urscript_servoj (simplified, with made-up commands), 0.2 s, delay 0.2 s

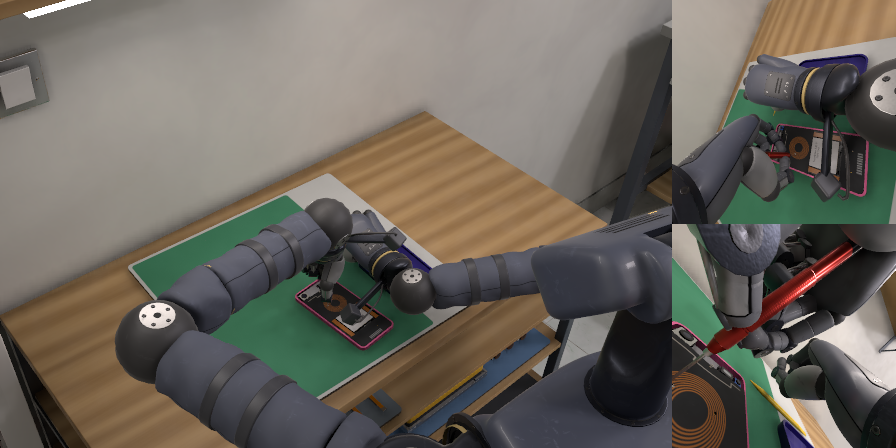R joints 68 15 -91 88 -20 -66 81, 681 37 835, 77 -5 -64, 62 31 72, 0, tips 35 65 102, 21 42 64, 5 40 64, -10 38 59, -22 38 55. L joints 96 38 -98 103 72 -68 45, 551 114 844, -15 14 -98, -90 39 19, 0, tips 18 -36 107, 18 -57 108, 6 -45 63, -11 -43 56, -22 -42 51. Torso joints 558. Base. Camera -283 470 1796, 69 -31 -66, -39 -92 2
right: servoj([1.1814, 0.2620, -1.5912, 1.5347, -0.3535, -1.1477, 1.4142])
right: rq_move(255)
right: set_thumb([0.035, 0.065, 0.102])
right: set_index([0.021, 0.042, 0.064])
right: set_middle([0.005, 0.040, 0.064])
right: set_ring([-0.010, 0.038, 0.059])
right: set_little([-0.022, 0.038, 0.055])
left: servoj([1.6762, 0.6577, -1.7150, 1.8000, 1.2645, -1.1874, 0.7837])
left: rq_move(255)
left: set_thumb([0.018, -0.036, 0.107])
left: set_index([0.018, -0.057, 0.108])
left: set_middle([0.006, -0.045, 0.063])
left: set_ring([-0.011, -0.043, 0.056])
left: set_little([-0.022, -0.042, 0.051])
set_torso([0.558])
set_base([0.000, 0.000, 0.0000])

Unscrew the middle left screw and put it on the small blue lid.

right: servoj([1.1789, 0.2613, -1.5926, 1.5316, -0.3570, -1.1463, 1.4172])
right: set_thumb([0.034, 0.065, 0.102])
right: set_index([0.021, 0.042, 0.065])
right: set_little([-0.022, 0.037, 0.055])
left: servoj([1.6584, 0.6751, -1.6845, 1.7400, 1.4195, -1.0949, 0.3311])
left: set_thumb([0.018, -0.043, 0.103])
left: set_index([0.019, -0.052, 0.106])
left: set_ring([-0.011, -0.043, 0.055])
left: set_little([-0.021, -0.042, 0.051])
set_torso([0.560])
